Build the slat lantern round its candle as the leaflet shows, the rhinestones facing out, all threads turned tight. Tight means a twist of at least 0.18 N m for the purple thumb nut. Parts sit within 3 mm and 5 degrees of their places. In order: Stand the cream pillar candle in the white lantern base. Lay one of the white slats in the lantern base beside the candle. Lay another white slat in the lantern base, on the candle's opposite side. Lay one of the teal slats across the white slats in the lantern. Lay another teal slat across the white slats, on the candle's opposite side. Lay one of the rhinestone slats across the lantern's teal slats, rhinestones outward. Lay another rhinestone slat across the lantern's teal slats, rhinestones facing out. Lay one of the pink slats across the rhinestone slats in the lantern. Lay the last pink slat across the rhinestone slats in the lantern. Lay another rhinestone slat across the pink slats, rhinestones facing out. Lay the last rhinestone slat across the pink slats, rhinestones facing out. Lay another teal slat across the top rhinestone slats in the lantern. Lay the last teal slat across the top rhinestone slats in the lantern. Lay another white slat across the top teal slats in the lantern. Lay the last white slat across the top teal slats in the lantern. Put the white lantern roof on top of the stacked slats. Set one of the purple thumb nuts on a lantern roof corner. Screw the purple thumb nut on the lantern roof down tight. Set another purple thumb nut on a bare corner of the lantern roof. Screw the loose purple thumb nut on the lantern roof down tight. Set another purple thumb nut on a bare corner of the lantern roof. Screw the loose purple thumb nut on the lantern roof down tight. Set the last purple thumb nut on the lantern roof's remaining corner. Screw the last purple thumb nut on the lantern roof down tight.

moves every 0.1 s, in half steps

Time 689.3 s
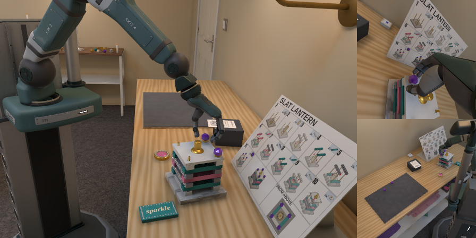C523 R525598450494600500596506473036t515521624i521572625m504573626e430494474

R502458503488472518500
R505466507484456529500t500503500i500499500m500499500
R507488510482442537500t500508498i499497499m500498499
R509500509483434539500t500502500i500498500
R507502510485432538500t500506499i500495499m500496499
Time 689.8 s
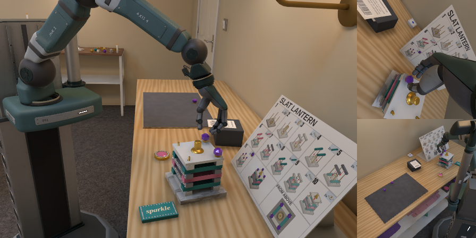C523 R526592451472594478594531514023t516529624i521567625m504568625e435498475

R504500509489430537500t500509498i500493499m500496499
R504500509493430535500t499497501i500501501m500500501
R503504508497430534500i500504501m500502501
R500508507500432532500
R501520504502452523500t500497500
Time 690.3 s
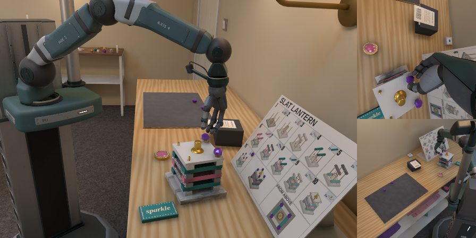C523 R526592452467581452554558562025t515527625i521567625m504567625e447510475

R500530503502474513500
R500522500502490506500
hold
R499500498500500500500
hold
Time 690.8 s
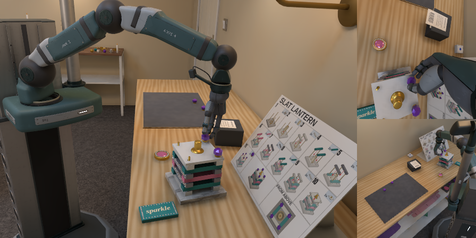C523 R527596452468580449542560568026t515526624i521567625m504567625e450514475

Rt500505500i500495500m500495500
R498504497
R497506495i500495500m500495500
R497506495t500504500i500495500m500495500
R498504497500502500500t500501500i500498500m500499500
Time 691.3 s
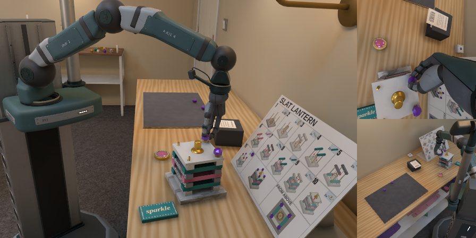C523 R526597452468580449542560568017t515530624i521563626m504562626e450514474

R499504496500506500500t501505499i500497499m500499499
R498504494500510500500t501506498i500497498
R501504494500524500500
R504504492500544500500m500498499
R506504488500572500500
